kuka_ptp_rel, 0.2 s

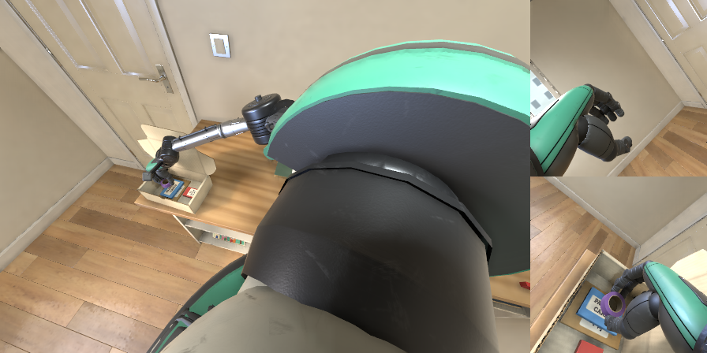R joints 61 37 -87 64 58 -31 26, 605 -209 879, 1 1 -100, 97 26 1, 33, tips 14 19 124, 24 68 125, 6 67 125, -10 43 56, -22 41 51. L joints -9 36 -6 113 8 -21 27, 519 255 1017, 64 -10 -76, -75 12 -65, 34, tips 15 -22 124, 21 -71 125, 4 -72 125, -12 -72 122, -27 -74 109. Torso joints 405. Base. Head -58 52. Camera 45 -63 1457, 32 -52 -79, -85 -53 1

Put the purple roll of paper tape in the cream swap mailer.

R: PTP_REL {A1 -1.93, A2 -2.85, A3 -0.01, A4 -5.33, A5 1.22, A6 2.89, A7 -2.48}
R: GRIP(18.1)
L: PTP_REL {A1 0.08, A2 0.06, A3 -0.04, A4 -0.15, A5 0.09, A6 0.08, A7 0.02}
L: GRIP(34.4)
